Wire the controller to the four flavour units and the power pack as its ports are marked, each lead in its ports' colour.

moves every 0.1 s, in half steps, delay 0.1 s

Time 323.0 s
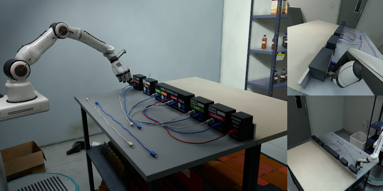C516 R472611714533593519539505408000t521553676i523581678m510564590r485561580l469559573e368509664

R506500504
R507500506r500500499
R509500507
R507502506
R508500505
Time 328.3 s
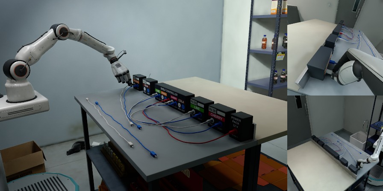C516 R471613714532593517536504407000t518559676i523579680m509564589r485560579l469560572e369511665

hold
hold
R508494504t505515494i504478492m500500501r500501501l501499501
R499496498t504504498i502489496m500501504r500500504l500500503
R497498499t503492500i499506499m500496510r500497512l502496507
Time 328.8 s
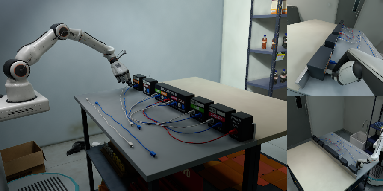C516 R471613714533593517536504407000t518558676i523579679m509564590r486561580l469559573e368511665

Rt503489501i499511500m500496511r500498508l501498506
Rt502488501i499509499m500498510
R499492498t500493501m500501507r500500503l500500502
R504482500t500498500i500500499m500501503l500500502
R509468501500498500500i500499500m500501502r500500503l500500502
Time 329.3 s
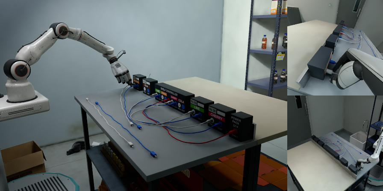C516 R471612715534593518537504407008t521546677i522588678m509562605r486558591l469556581e368509664

R498458484501492502500r500500502l500500502
R479456461503486501500r500499502l501500502
R469456439508478504500
R465464428511472507500l501499502
R465472419514470508500
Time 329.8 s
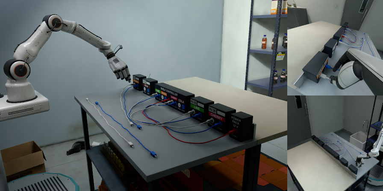C516 R466601704527592528552510415007t521546677i522587678m509562606r486557594l470556583e359492651

R468478420514468510500
R472484425513468512500
R475490426512468515500
R477492434509468514500
R479494439509470512500
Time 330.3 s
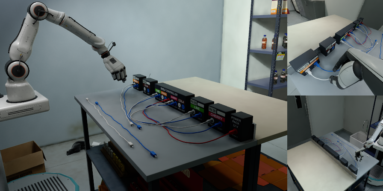C516 R457598687508590543571525434007t521546677i522587678m509562606r486557594l470555584e350480633

R480494448506474511500
R482496451505476507500
R483496453502476506500
R483500453502476506500
R483498453501474502500
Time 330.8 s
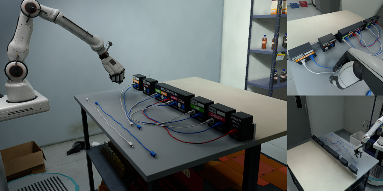C516 R451597673489587548583535457007t521546677i522587678m509562606r486557594l470555584e345476622

R479500450500472500500
R477500449499472498500
R475500450497472497500
R475502450497470493500
R475502450497470491500
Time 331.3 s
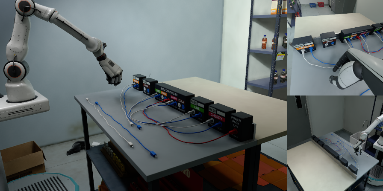C516 R445597660480588544592532477007t521546677i522587678m509562606r486557594l470555584e342475618

R477502451498474488500
R478502453498476488500
R477504455498476488500
R478506457500478487500
R476506458500478489500
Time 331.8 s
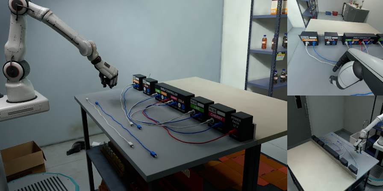C516 R438599646481591537598520502007t521546677i522587678m509562606r486557594l470555584e336473613

R475506456500478489500
R476508453500478489500
R473512450502478489500
R469516445502476489500
R466520442500474489500
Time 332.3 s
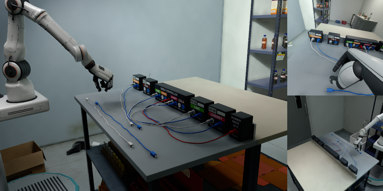C516 R431601633484592535597509523007t521546677i522587678m509562606r486557594l470555584e334473609

R465528447502478493500
R467534457501482497500
R474534476500488500500
R483530494
R491518503
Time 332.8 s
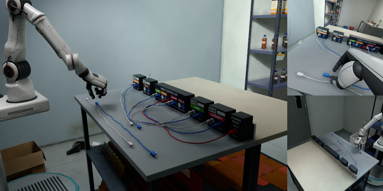C516 R424609624483592534593504536007t521546677i522587678m509562606r486557594l470555584e338474605

hold
hold
hold
R500500500
hold
R498504507
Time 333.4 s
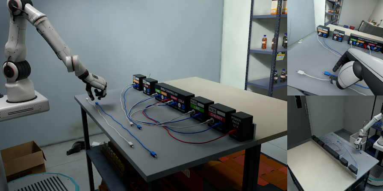C516 R424610624482593534593505536007t521546677i522587678m509562606r486557594l470555584e340474605

R497508516499498498500
R496518525
R497524527500498500500
R496528523
R497526516
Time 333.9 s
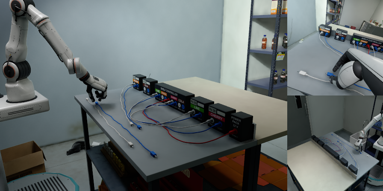C516 R423616630482593533593505538007t521546677i522587678m509562606r486557594l470555584e344475606

R498522507
R499516503
hold
R496506500
hold
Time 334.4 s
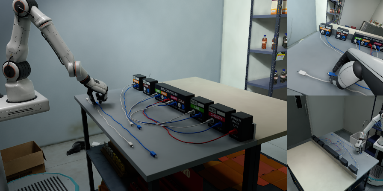C516 R423619631483593533593504537006t522546677i522585678m509562606r486557594l470555584e346476605

Ri499502501
Rt500502500i499501501
Rt500505500i500497501
R496504500i500496500
R496504500t500505500i501495500
Rt500505500i501493500
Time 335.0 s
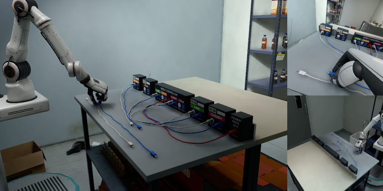C516 R423618631483593533593504537001t522551677i522583679m509562606r486557594l470555584e346476605

Rt500503499i501496499m500500499
Rt500507497i501492497m500500496r500501497l500501498
Rt501512496i502488495m500499495r500500496l501501496
Rt501512496m500500495r500500496
R496502501t501513496i501488496m500500495r500500496l501501496
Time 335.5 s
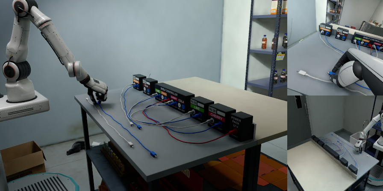C516 R423619631483593533593504537000t522552676i523581678m509562601r486557590l470556581e346476605

R496494501m500500496r500500496l501501497
R498484501m500500496r500501496l501501497
R505466502500504500500t501509497i501491497m500500496r500501496l500501497
R510450505500510500500t501505499i501495499m500500496r500501496l500501497
R519444510499518503500t501506498i501494498m500500496r500501496l500501497
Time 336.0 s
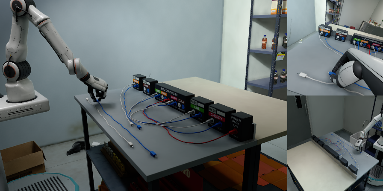C516 R424612632484593534594504534000t521551676i523581678m509563595r486558584l470558576e340474607

R528448513500524504500t501508498i501493498m500501496l500501497
R536456516498528507500t501509497i501491497r499501497
R539466518499528509500t501510497i501490497m500501497r499502498
R541472519498528507500t502512497i502489497l500500499
R539480519498528507500t502513496i502488496r500502499
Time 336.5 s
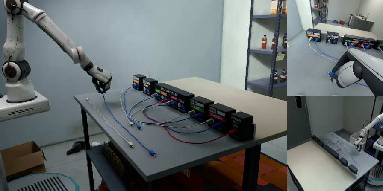C516 R433602635486592536599511512000t522551676i523581678m510564590r486560581l469559573e333472610

R537484518500526506500
R534488517502526506500r500501499
R533490515502526506500
R531490514500524504500
R531492514499522503500
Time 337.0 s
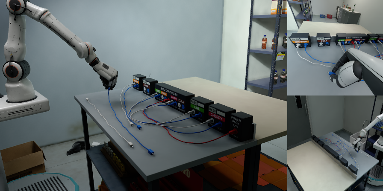C516 R444598640489591539597518486000t522552676i523581678m510564589r486561580l469559572e336473612

R528494513501522502500
R526496514503522501500
R526496512501522502500
R526498512501520502500
R524498512500520500500
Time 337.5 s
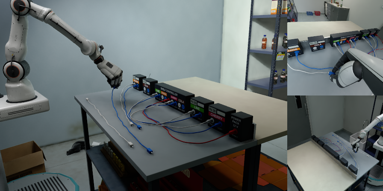C516 R453598644495591542592520467000t522552676i523581678m510564589r486561580l469559572e340474614

R521500511500520500500
R523498511499520498500
R521502511499520498500
R522500513499520498500t502511497i502489496
R524500512499520498500t502512497i502488496
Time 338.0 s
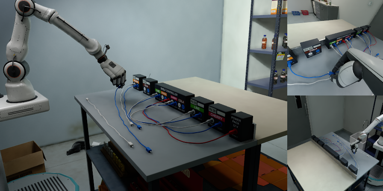C516 R459598647502591541585520452000t522552676i523581678m510564589r486561580l469559572e343475616

R524502512499520496500
R526504514499522496500
R530504517496524495500t501511496i501489496
R535506519495528493500t502512496i502488496
R541508523495532493500
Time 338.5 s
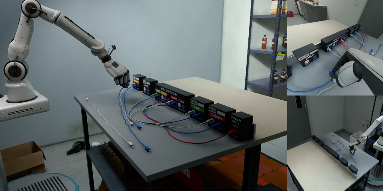C516 R469600651515592537572515432000t522552676i523581678m510564589r486561580l469559572e350478622

R547510527493536492500
R549514529491536493500
R552522530493534494500
R552528530494534496500
R547530527494528496500
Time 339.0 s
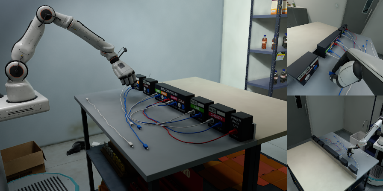C516 R484605658530593523547507412000t522552676i523581678m510564589r486561580l469559572e366489634

R541532523497522497500
R529528515499512498500
R519520510
R510508505t501511497i501490497
R503502501t501507498i500494498
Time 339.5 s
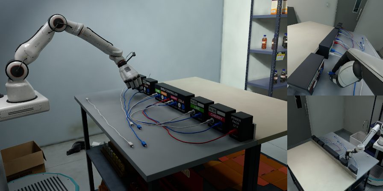C516 R491612662533593518538505408000t522552676i523581678m510564589r486561580l469559572e374498640

Rt501505499i500495499m500500501
Rr500500501l501500501
Rm500499502r500499502l501499502
R499498498500502500500i501494498
hold
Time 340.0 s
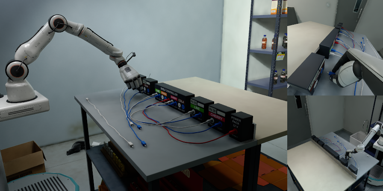C516 R491612662533593518538505408000t522551677i522581679m510563591r486560581l469559574e374498640

hold
hold
hold
hold
R506498504500504500500
R512496510500508500500
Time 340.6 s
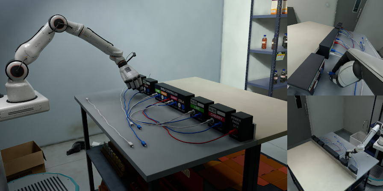C516 R492612662533593517536505407000t522551677i523581678m510563591r486560582l469558574e375499641

R516496513500510500500
R515496511500510500500t502507498m499500501
R514498508
R510498505t501508498i501493498m500501500
R505498502t501507498i501494498m500501499r500501499l500501499
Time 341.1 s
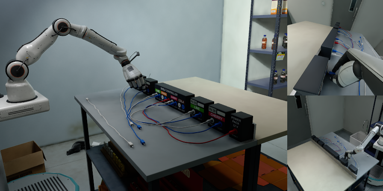C516 R496611665534593515530504405000t522551677i523581678m509563592r486560582l469558574e378504643

R505496502t501506498m500500499
R505498502l501500500
R503498503m500499501r500500501
hold
Rt502508498i501493498m500500499r499500500
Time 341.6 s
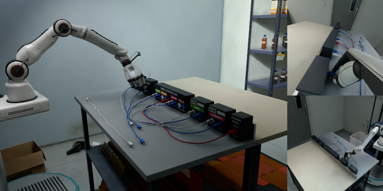C516 R497611665534593515530504405000t522552676i523582678m509563592r486560582l469558574e379505644

Ri501491497m500501498r499500498l500501499
Rt502510497i501490497r499501498
Rt502513496i502487496
Rt503518494i503482494
R503500501m500500499r500500499
R503500503t503518494i503481493l500500499
R505500507
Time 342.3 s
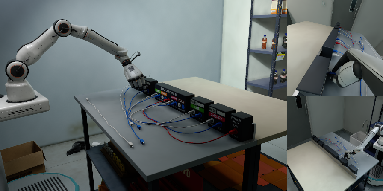C516 R498612665534593515530504405000t521553676i523581678m509564590r485561580l469559573e379505644

R505500509
R507502508
R507504508
R506504511501498497500
R508500510
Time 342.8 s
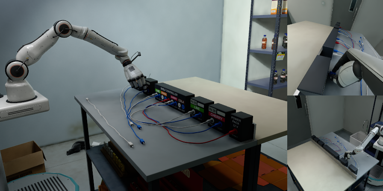C516 R498612666534593515530504405000t520553676i522581678m509564590r485561580l468559572e380506645

R511496507t503517495m500500499
hold
R510502505
R509504507
R508504510
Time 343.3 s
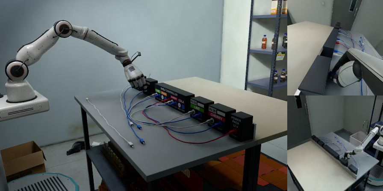C516 R498612666534593515530504405000t519554676i522582678m509564589r485561580l468559572e380506645

R508500510
R509498507
R509498507
hold
hold
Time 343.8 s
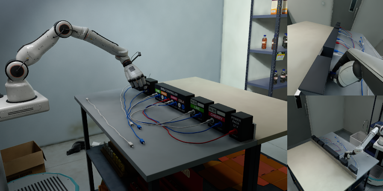C516 R498612666534593515530504405000t519554676i522582679m509564589r485561580l468559572e380507645

R503498503t502508498i502490497
R497498499t500499500i500499500
R497498499i500501500
R497500499t500499500i500502500
R492500495500496500500t500499500i500502500
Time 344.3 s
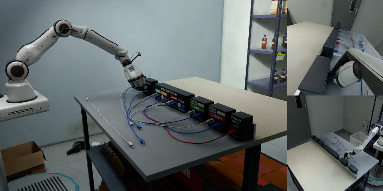C516 R498612666535593515530504405001t519552676i522584679m509564589r485561580l468559572e379505644

R486500490500492500500t500497500i500502500
R482500487500490500500i499502500
R482502487500490500500
R486508490t501499500i500500499m500498507r500499502l501498505
R490514495m500499506r500497509l501498504
